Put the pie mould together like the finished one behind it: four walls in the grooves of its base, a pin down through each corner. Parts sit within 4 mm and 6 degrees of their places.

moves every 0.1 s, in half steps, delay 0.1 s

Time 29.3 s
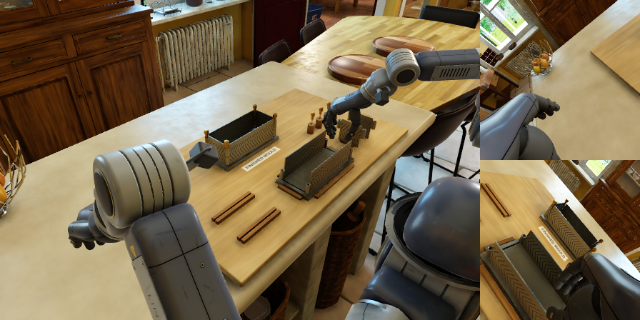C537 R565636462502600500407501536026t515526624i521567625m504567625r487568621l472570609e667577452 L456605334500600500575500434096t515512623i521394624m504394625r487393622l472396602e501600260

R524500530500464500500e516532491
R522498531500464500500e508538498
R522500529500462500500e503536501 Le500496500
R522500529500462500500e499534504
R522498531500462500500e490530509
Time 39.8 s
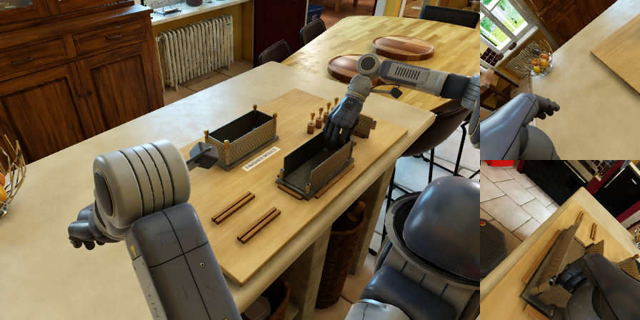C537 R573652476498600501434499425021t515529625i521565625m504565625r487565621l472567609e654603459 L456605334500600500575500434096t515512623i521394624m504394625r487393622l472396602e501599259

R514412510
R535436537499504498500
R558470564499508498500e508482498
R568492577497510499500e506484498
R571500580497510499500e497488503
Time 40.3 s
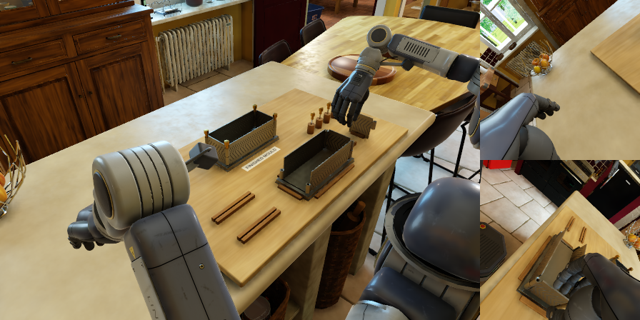C537 R580635484499600501432500427026t515527625i521567625m504568625r487567621l472570609e655594460 L455605334500600500575500434096t515512623i521394624m504394625r487393622l472396602e501599259

R571508578499508498500e491492505
R564514570501508497500
R548524552
R531528532
R516520516
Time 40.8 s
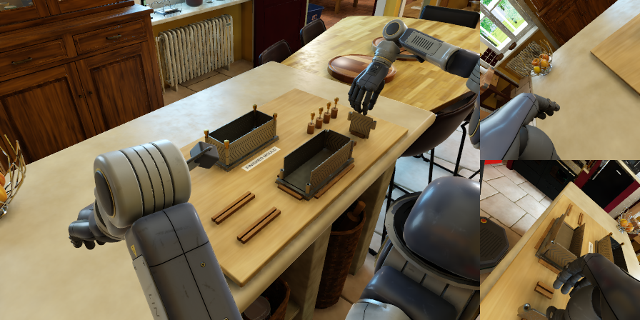C537 R597639504499600500427499432026t515527625i521567625m504568625r487567621l472570609e653593461 L456605334500600500575500434096t515512623i521394624m504394625r487393622l472396602e501599259

R505506503
hold
hold
hold
hold
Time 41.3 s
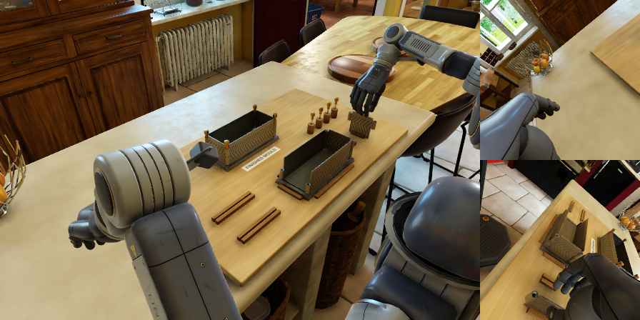C537 R599641506500600500427500432026t515527625i521567625m504568625r487567621l472570609e652594461 L456605334500600500575500434096t515512623i521394624m504394625r487393622l472396602e501599259

R500498500
hold
R499498498
hold
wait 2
R501518497t500504499i499499500r500497500l500497500
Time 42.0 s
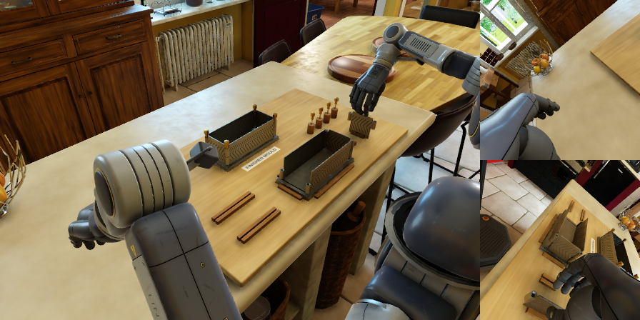C537 R599641507500600500427500432026t515527625i521567625m504568625r487567621l472570609e652594462 L456605334500600500575500434096t515512623i521394624m504394625r487393622l472396602e501599259

R501538497t500508498i499497499m500498499
R501548497t500502500i500499500m500499500l500497500
R501548497t500504500i500498500m500499500e497518499
R501540497t500506499i500497500m500499500
R501530497t501508498i500496499m500498500
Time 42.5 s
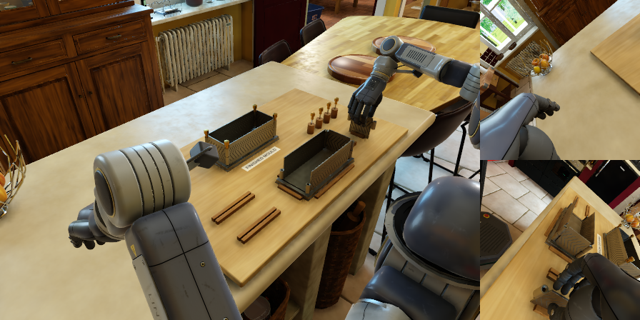C537 R599652506500600500427500432018t515532624i521565625m504566625r487564621l473567609e652598461 L456605334500600500575500434096t515512623i521394624m504394625r487393622l472396602e501599259

R501516497t500496500i500499500m500498500
Rt499493501i500501500
Ri500502501
Rt500501501i500497500m500497500r500497500l500495500
Ri500496500m500496500r500496500
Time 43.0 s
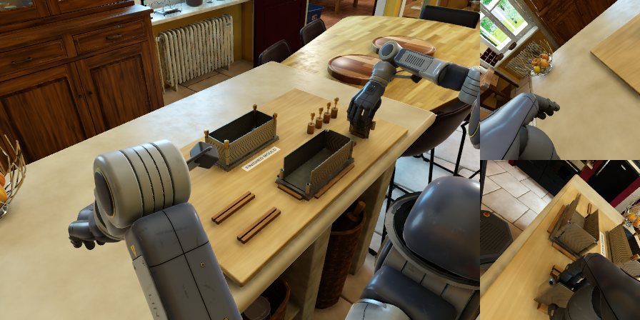C537 R599655506500600500427500432019t515530624i521564625m504564625r487564621l472566609e651600461 L456605334500600500575500434096t515512623i521394624m504394625r487393622l472396602e501599259

Rt500504500i500495500m500496500r500496500l500495500
Rt500504500i500496500m500495500r500496500l500495500
Rt500504500i500495500m500496500r500496500l500495500
Rt500504500i500495500m500495500r500496500l500495500
Rt500504500i500495500m500495500r500496500l500495500
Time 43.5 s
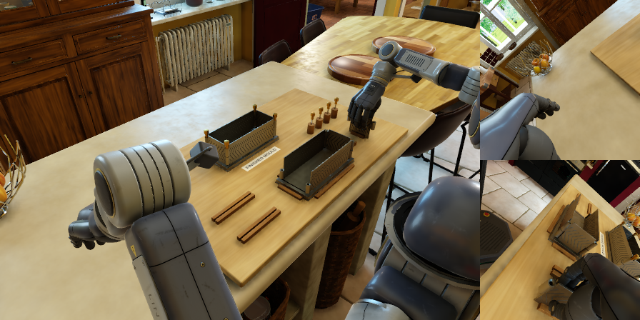C537 R599655506500600500427500432006t515536624i521556625m504557625r487558621l472558609e651600461 L456605334500600500575500434096t515512623i521394624m504394625r487393622l472396602e501599259

Rt500504500i500495500m500495500r500496500l500496500
Rt500499500m500495500r500496500
Rt500504498i500498499m500500499r500494500l500496500
Rt501510497i500497498
Rt501512496r500499500
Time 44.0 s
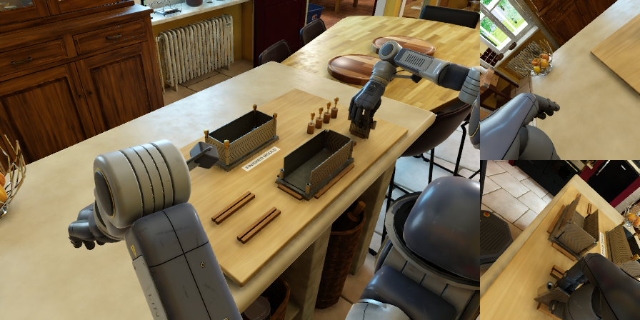C537 R599655506500600500427500432001t515536625i521551625m504553625r487552622l472552610e651600461 L456605334500600500575500434096t515512623i521394624m504394625r487393622l472396602e501599259

Rm500499500r501498499l501498499
Rr501497499
Rt501510497
Rr500497499
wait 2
R502474499
R501446497r501497498
